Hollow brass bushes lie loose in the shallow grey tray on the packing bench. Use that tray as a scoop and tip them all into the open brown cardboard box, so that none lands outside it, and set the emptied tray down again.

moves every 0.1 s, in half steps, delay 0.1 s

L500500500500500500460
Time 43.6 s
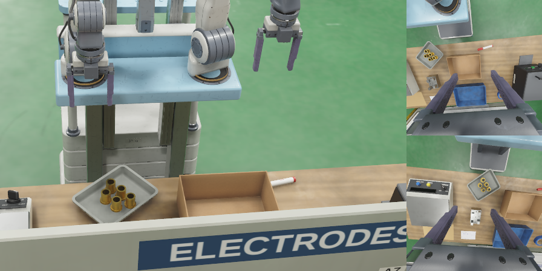C542 R455771572500600500598500518080e442695643 L568752599500600500598500518080e531695662

R496500500 L488508497500498500460
R487500499 L473520492501496498460
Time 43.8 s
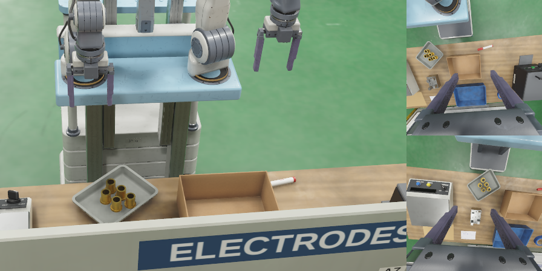C542 R455771572500600500598500518080e442695643 L568752599500600500598500518062e531695662

R471500496 L447538482501492498477
R455500493 L422554473502488496500
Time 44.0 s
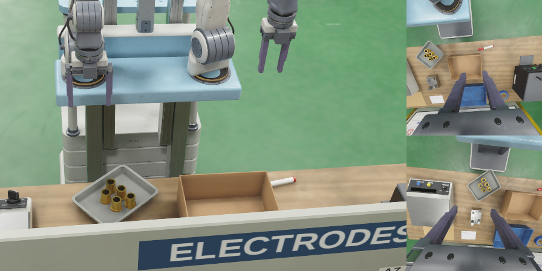C542 R454771572500600500598500518080e442695643 L566754598500600500598500520026e531695663

R440500488 L403568467502486496500
R425500486 L393576465502484496500
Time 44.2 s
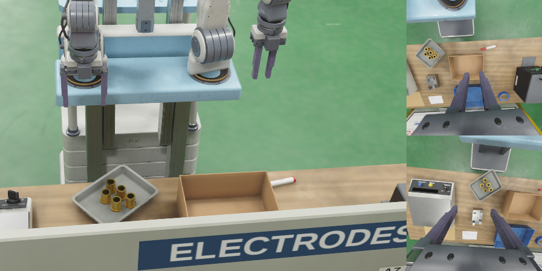C542 R451771572500600500598500518080e442695643 L559759596501600501597498523024e531695664

R415500483 L390578466502484496500
R408500485 L390578466502482496500
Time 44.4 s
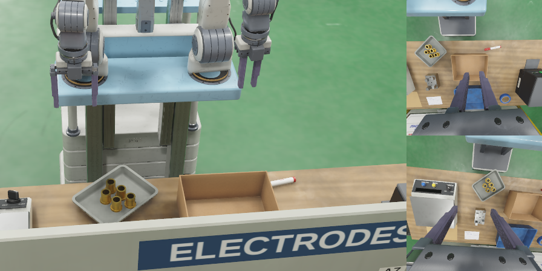C542 R445771570500600500598500518080e442695643 L551765593503600502596497527024e532695664

R406500484 L390578466502482496500
R408498485 L393580465502484496500
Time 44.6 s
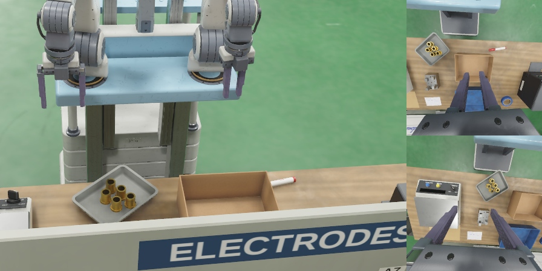C542 R437771569500600500598499518080e442695641 L542771590504600503595495532024e533695662

R414500485 L393580465501484498500
R423500485 L393582465503484499500
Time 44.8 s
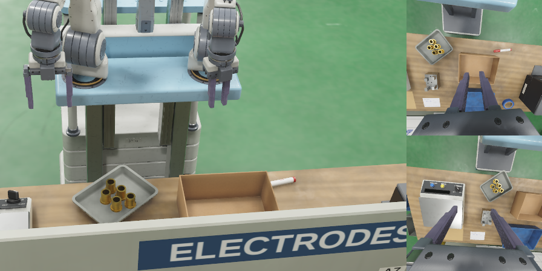C542 R430771568501600500598499518080e442695639 L533778587506600503593493536024e533695657

R437500489 L390582466503482499500
R453500492 L390582466502482496500
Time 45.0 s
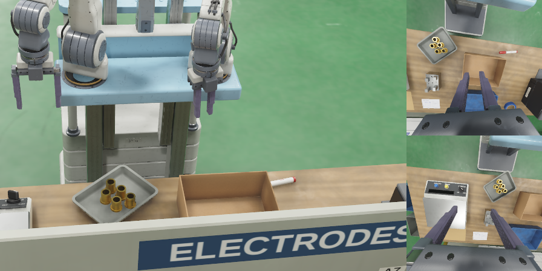C542 R423771567500600500598500518080e441695637 L524784585506600504591493540024e532695651

R471500496 L392582466502484496500
L395582465502484496500
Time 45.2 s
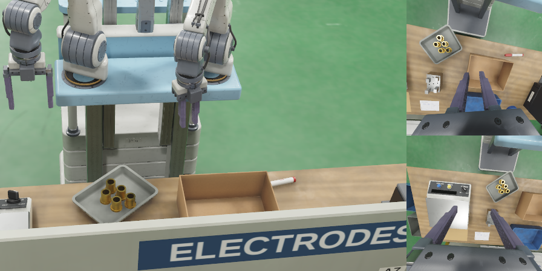C542 R420771566500600500598500518080e440695635 L515791582507600506589491545024e529696644

L395584465501484498500
L395584465501482498500
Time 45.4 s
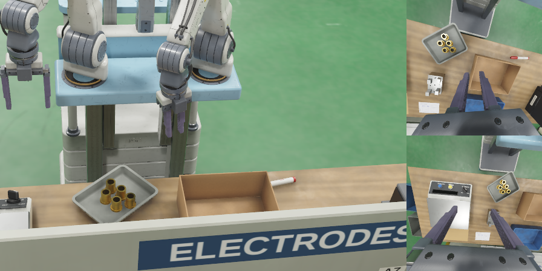C542 R419771566500600500598500518080e440695635 L507798579508599507587489549024e525698637

L396586468501484498500
L396586468502484496500
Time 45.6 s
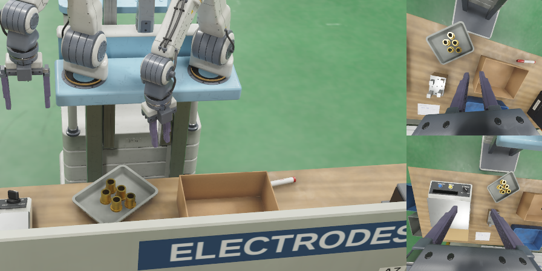C542 R419771566500600500598500518080e440695635 L498805576509599507584488553024e520701630

L398588469502484496500
L398590469502482496500
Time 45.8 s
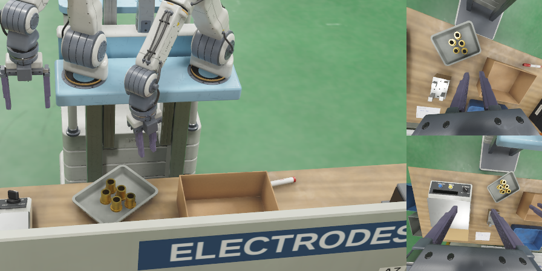C542 R419771566500600500598500518080e440695635 L490812573510599509582487556024e514706623

L400592470502482496500
L401594470502484496500
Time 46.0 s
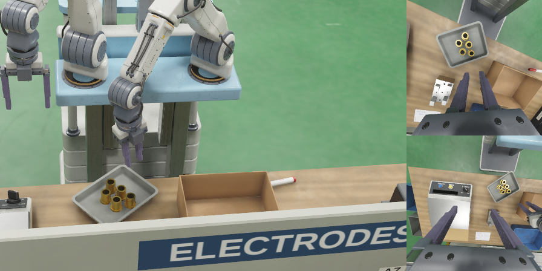C542 R419771566500600500598500518080e440695635 L482819571511599510578485560024e507711617

L405596472502484496500
L407598473501484498500
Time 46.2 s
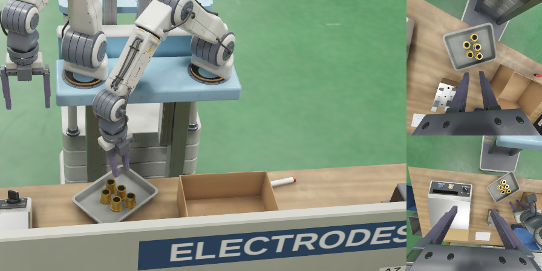C542 R419771566500600500598500518080e440695635 L474827568512599511575484564024e501718611

L412602475501484498500
L416606477501484498500
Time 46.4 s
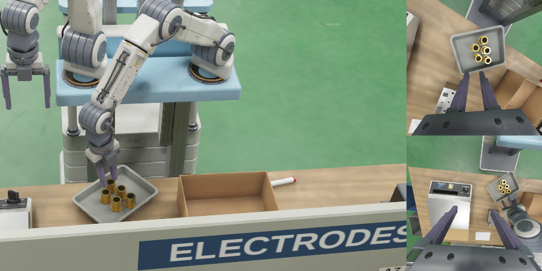C542 R419771566500600500598500518080e440695635 L466835566512598512572483567024e495726607

L430604484502484496500
L446594489501486498500
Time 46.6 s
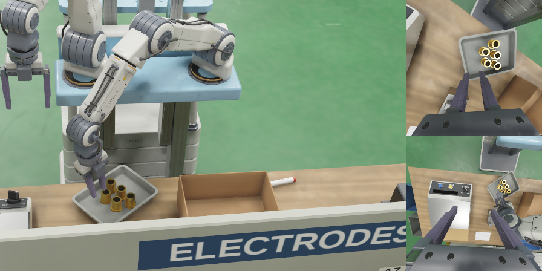C542 R419771566500600500598500518080e440695635 L459844564513598513569482570024e489735603

L467576496501490498500
L483554499500494500500
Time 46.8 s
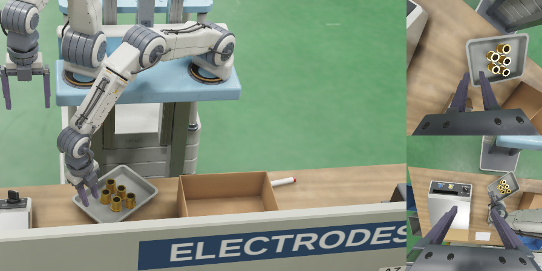C542 R419771566500600500598500518080e440695635 L455851564513598515566480573024e485744601

L493534501
hold
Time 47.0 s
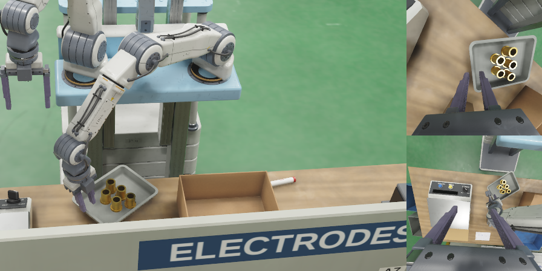C542 R419771566500600500598500518080e440695635 L454856564513598515564480574024e483749599

hold
hold
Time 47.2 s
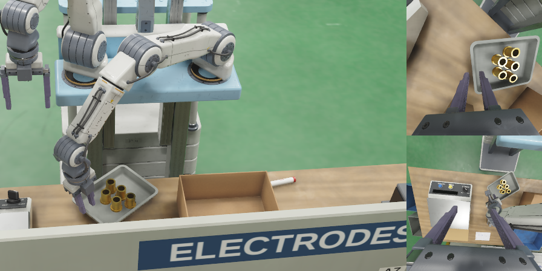C542 R419771566500600500598500518080e440695635 L454857564513598515564480574024e483750599

L502500501
hold
L502504501
L505522502
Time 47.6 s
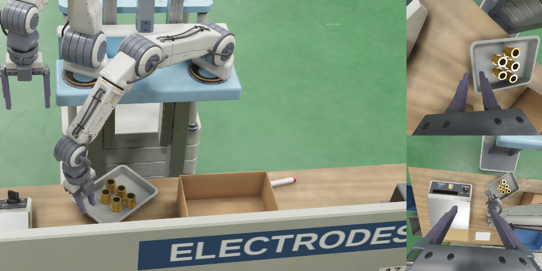C542 R419771566500600500598500518080e440695635 L454857564513598515564480574024e483750599

L508542506
L511556509
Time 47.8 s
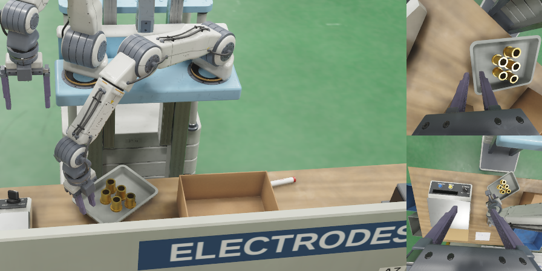C542 R419771566500600500598500518080e440695635 L454859564513598515564480574024e483751599

L510558511
L507548508
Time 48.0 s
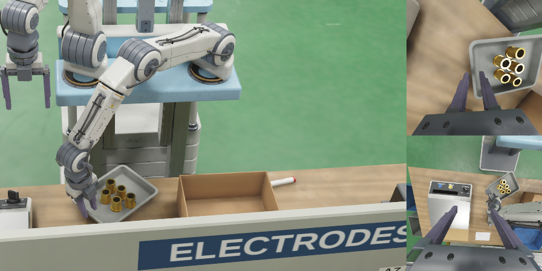C542 R419771566500600500598500518080e440695635 L455864565513598515564480574024e482753598

L506534507
hold
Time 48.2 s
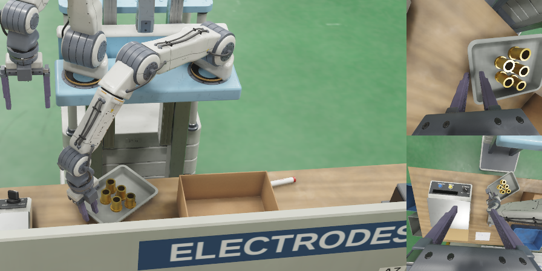C542 R419771566500600500598500518080e440695635 L456868565513598515564480574024e482755598

hold
L500502500
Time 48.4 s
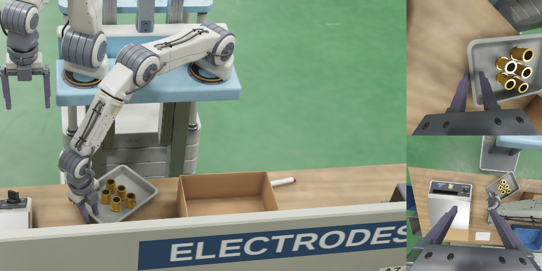C542 R419771566500600500598500518080e440695635 L456869566513598515564480574024e482756598

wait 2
L500502500500498500477
hold
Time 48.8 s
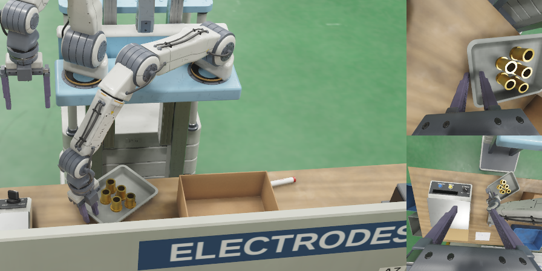C542 R419771566500600500598500518080e440695635 L456869566513598515564480574024e482756598

hold
hold
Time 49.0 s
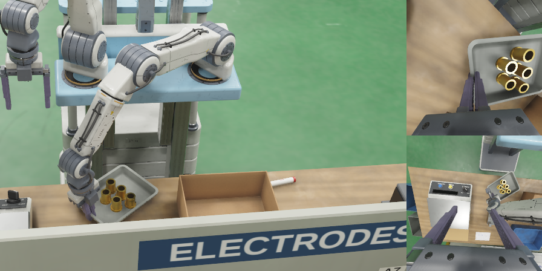C542 R419771566500600500598500518080e440695635 L456869566513598515564480574002e482757598

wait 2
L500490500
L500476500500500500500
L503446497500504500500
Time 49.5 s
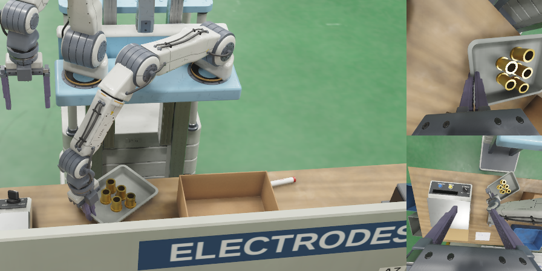C542 R419771566500600500598500518080e440695635 L456869566513598515564481575003e482757598

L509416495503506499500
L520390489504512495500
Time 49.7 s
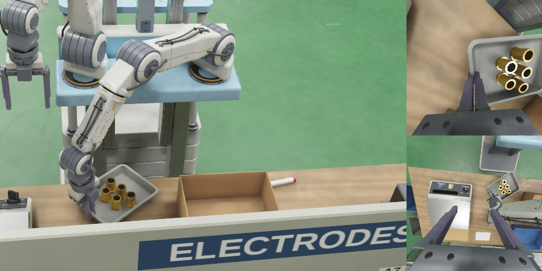C542 R419771566500600500598500518080e440695635 L456865565511599513565483574003e482754598

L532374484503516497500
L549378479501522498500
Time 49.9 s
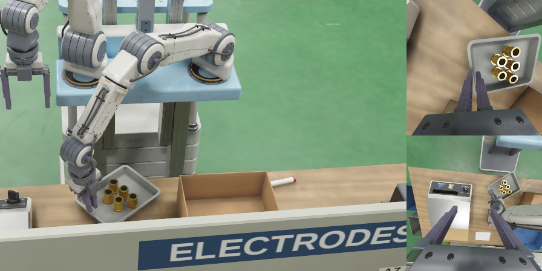C542 R419771566500600500598500518080e440695635 L457856564513598514567481572000e484748599

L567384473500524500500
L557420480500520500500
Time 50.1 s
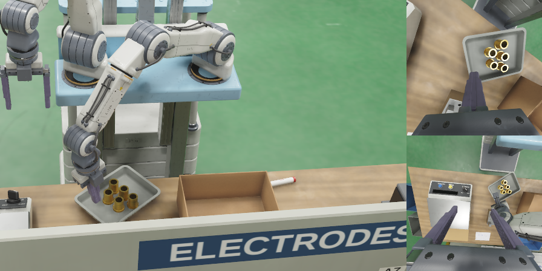C542 R419771566500600500598500518080e440695635 L461846562514598513571481568000e487741601

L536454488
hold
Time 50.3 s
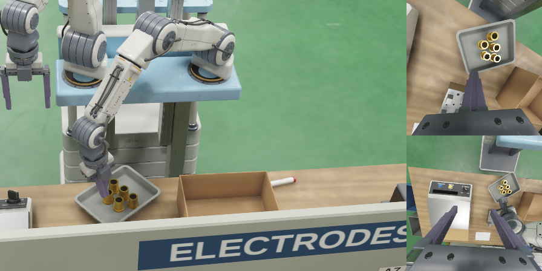C542 R419771566500600500598500518080e440695635 L466839561514598512575482563000e492734602

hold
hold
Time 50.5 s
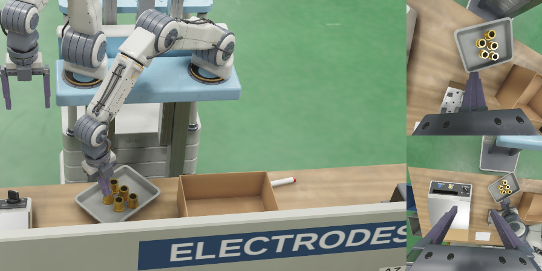C542 R419771566500600500598500518080e440695635 L467838560514598512576482563000e493733602

L486514502500496500524
L472532505500492500500
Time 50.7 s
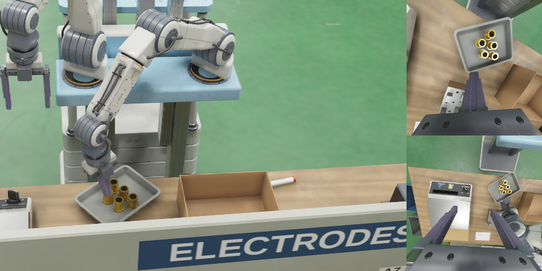C542 R419771566500600500598500518080e440695635 L467838560514598512576481563000e493733602

L451556511501486498500
L441574513501482498500
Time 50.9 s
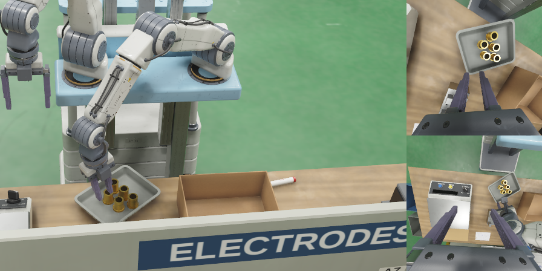C542 R419771566500600500598500518080e440695635 L465840561514598512574481564024e492735602

L445580515501480498500
L457576511500482500500
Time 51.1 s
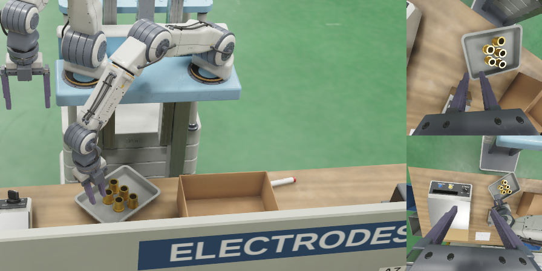C542 R419771566500600500598500518080e440695635 L460847562514598513571480568024e488740601

L474558508500488500500
L489542506500492500500
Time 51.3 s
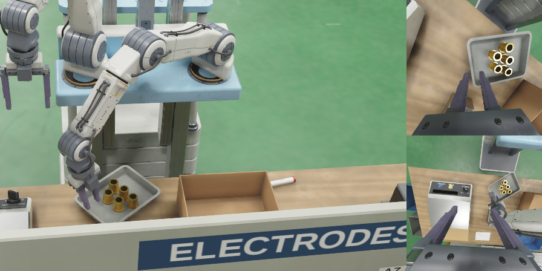C542 R419771566500600500598500518080e440695635 L456853563514598514567480572024e485745600

L496524505
hold
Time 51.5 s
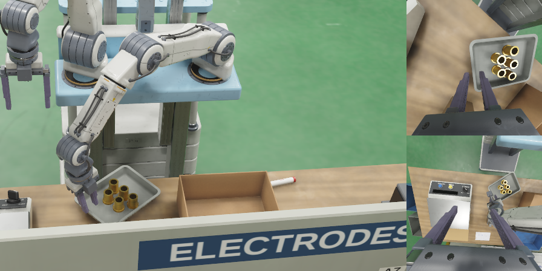C542 R419771566500600500598500518080e440695635 L456856563514598515565480573024e484749599

hold
L500500500
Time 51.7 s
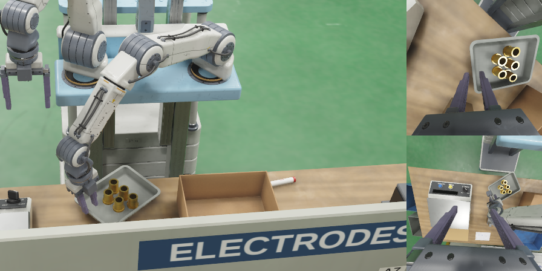C542 R419771566500600500598500518080e440695635 L455857563514598515565480573024e484749599

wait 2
L505520502
L510540507
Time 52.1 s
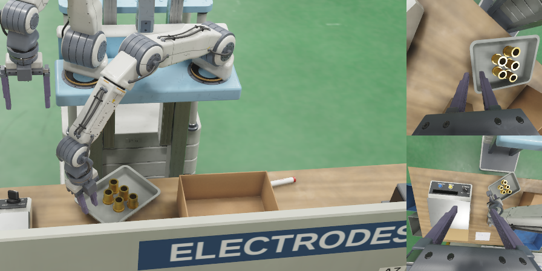C542 R419771566500600500598500518080e440695635 L455857563514598515565480573024e484750599

L513558510
L510560511
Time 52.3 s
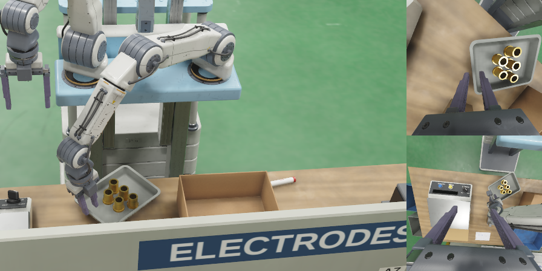C542 R419771566500600500598500518080e440695635 L456859564514598515565480573024e483751599

L507550508
L504536506
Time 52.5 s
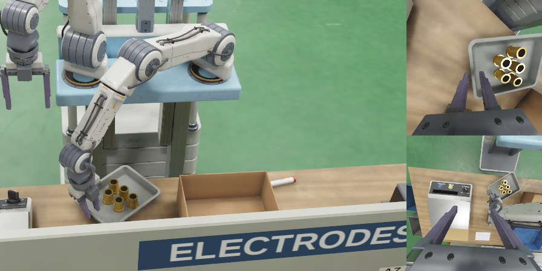C542 R419771566500600500598500518080e440695635 L457864565514598515565480573024e483753598

L503520503
hold
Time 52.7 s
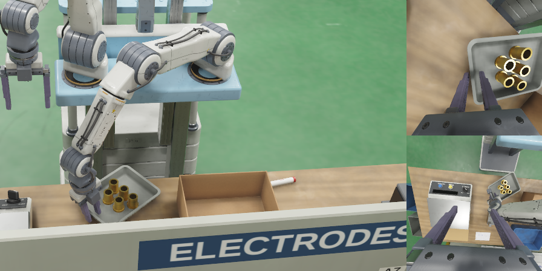C542 R419771566500600500598500518080e440695635 L457868565514598515565480573024e483755597

hold
hold
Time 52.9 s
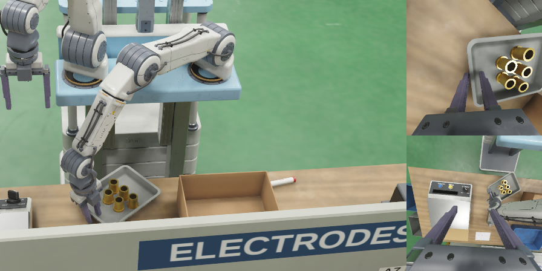C542 R419771566500600500598500518080e440695635 L458869565514598515565480573024e482756597

L500500500500500500476
hold
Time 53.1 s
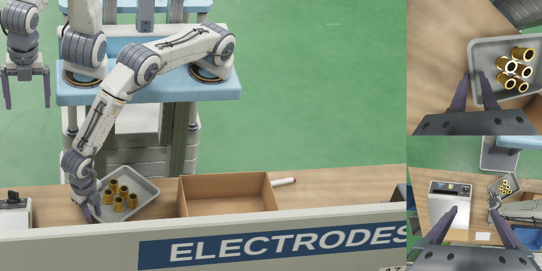C542 R419771566500600500598500518080e440695635 L458869565514598515565480573024e482756597

hold
hold
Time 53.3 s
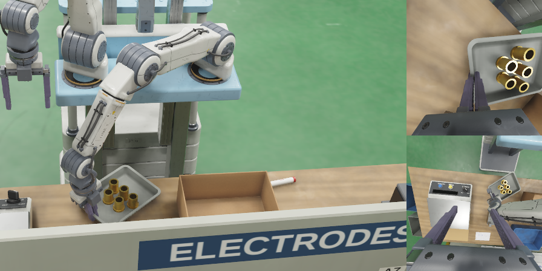C542 R419771566500600500598500518080e440695635 L458869565513598514565480573002e482756597

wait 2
L502490501
L502476501
L503446497502504501500
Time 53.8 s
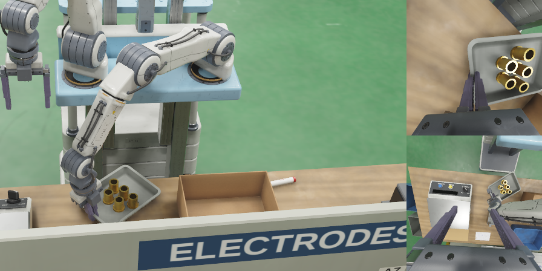C542 R419771566500600500598500518080e440695635 L458869565513598514565480573003e483756597

L506416492503508499500
L515390487503512497500
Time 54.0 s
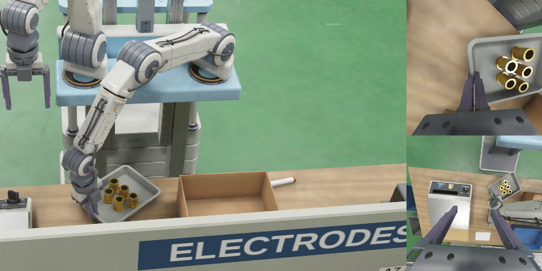C542 R419771566500600500598500518080e440695635 L458867565512598513566482573003e483753598

L524372480503516497500
L542370475503522497500
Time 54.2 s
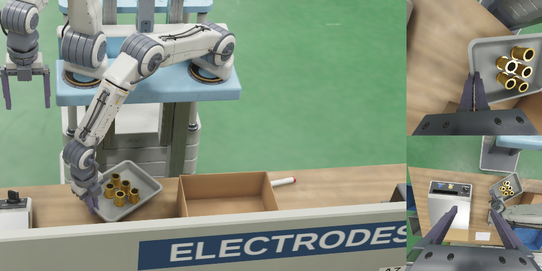C542 R419771566500600500598500518080e440695635 L458859564512598513568482571003e485747599

L560374470503526497500
L582392469500530500500
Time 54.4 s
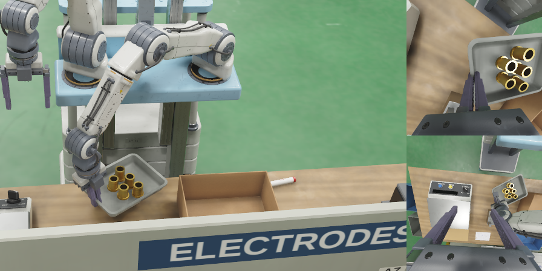C542 R419771566500600500598500518080e440695635 L461848562513598512572483567003e488740601

L601408467499532502500
L617430470496532505500
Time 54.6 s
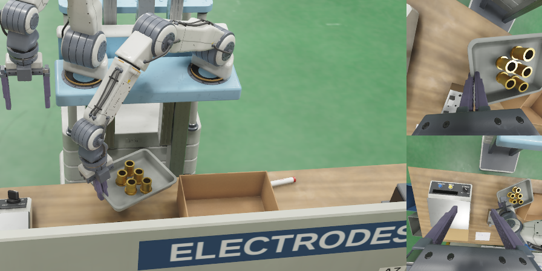C542 R419771566500600500598500518080e440695635 L466839559513599510577483561003e493734602

L627446472498532505500
L630464476498532505500
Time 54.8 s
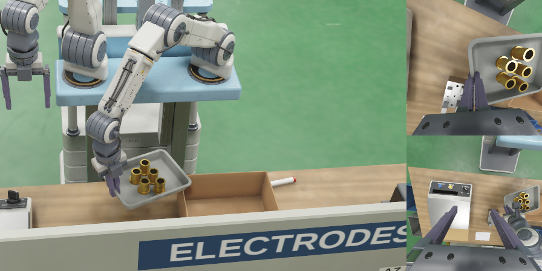C542 R419771566500600500598500518080e440695635 L475833557511599508583486554003e499727603

L626476478498530505500
L611488482498526505500
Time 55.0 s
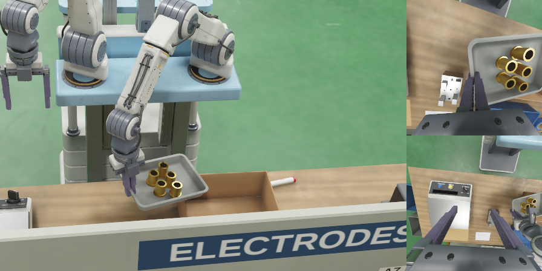C542 R419771566500600500598500518080e440695635 L486830554509600505588490546003e506722604

L594494488498520504500
L562496495
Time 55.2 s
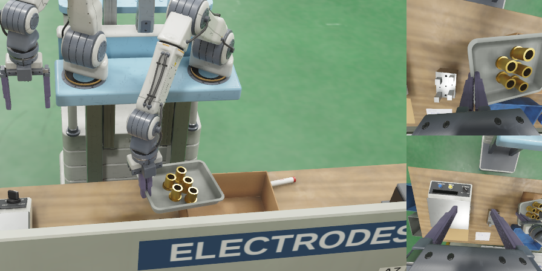C542 R419771566500600500598500518080e440695635 L496829553506600503592494539003e512719604

hold
L511496501502502496500
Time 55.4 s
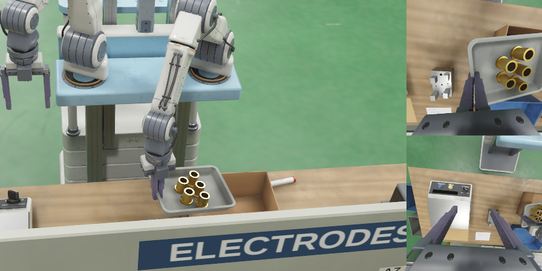C542 R419771566500600500598500518080e440695635 L502829552504600502594496535003e516718604

hold
L502496501502500495500
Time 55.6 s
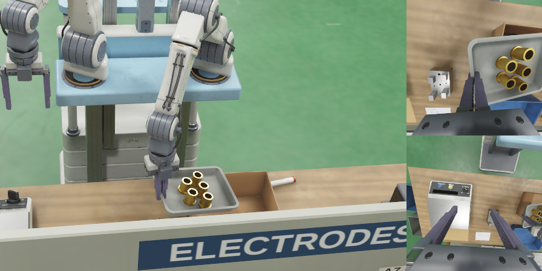C542 R419771566500600500598500518080e440695635 L503829552504600502594496534003e517717604

hold
L500494500501500492500
